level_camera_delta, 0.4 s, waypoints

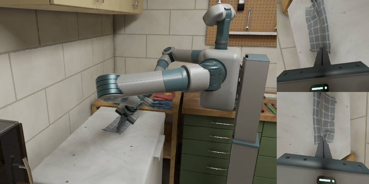R -43 631 1475, -57 82 -3, -75 -51 42, 2. L -115 632 1263, -38 83 41, 81 51 -30, 2. Base. Camera 665, 0 30 95, 100 -1 0

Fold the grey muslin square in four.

R503508499500500501498 L504508498500500502498 B500500500
